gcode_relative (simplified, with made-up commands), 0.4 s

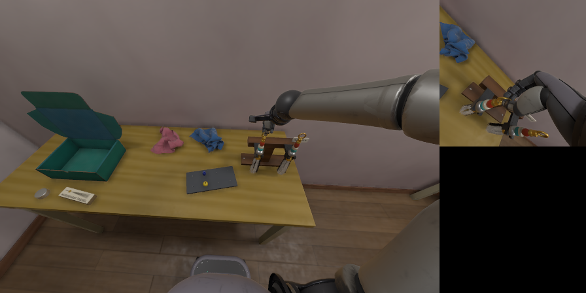R 541 -153 309, -2 0 -100, 100 -9 -2, 3, tips 12 31 103, 18 43 104, 3 50 105, -11 43 102. Base. Camera 128 2 694, 65 3 -76, 5 -100 0

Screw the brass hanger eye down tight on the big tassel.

G91 G1 X1.8 Y-2.0 Z-0.2 A0.1 B-0.2 C-45.5 S0.0
M100 (index) -0.6 -1.4 -0.1
M100 (middle) -0.1 -1.5 -0.6
M100 (ring) 0.0 -1.3 0.1
